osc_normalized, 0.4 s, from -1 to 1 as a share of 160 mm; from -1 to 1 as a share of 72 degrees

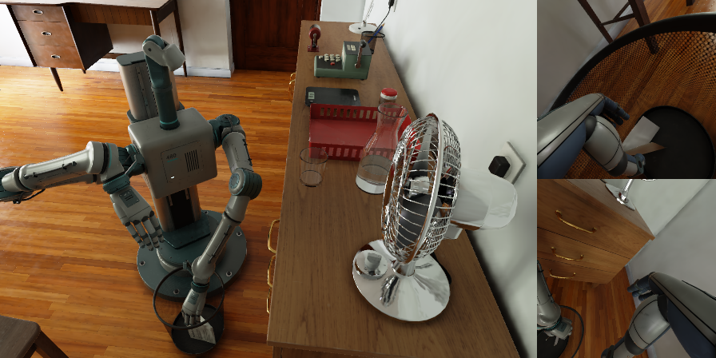R 418 -210 727, 0 0 -100, 97 25 0, 93, tips 15 -10 122, 21 103 119, 4 105 123, -13 105 119, -28 101 98. L 404 -140 199, -8 15 -99, -48 86 17, 61, tips 15 -9 122, 21 -86 123, 4 -86 123, -13 -86 119, -27 -87 105. Camera 1097 -268 1429, -63 41 -65, 54 84 1

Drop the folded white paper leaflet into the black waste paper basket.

[0.000, 0.000, -0.013, 0.000, 0.000, 0.000, -1.00, 0.000, 0.000, 0.000, 0.000, 0.000, 0.000, 0.000, 0.000, 0.000, 0.000, 0.000, 0.000, 0.000, 0.000, 0.000, 0.000, 0.000, -0.009, 0.000, 0.000, 0.000, -0.32, 0.000, 0.000, 0.000, 0.000, 0.000, 0.000, 0.000, 0.000, 0.000, 0.000, 0.000, 0.000, 0.000, 0.000, 0.000]
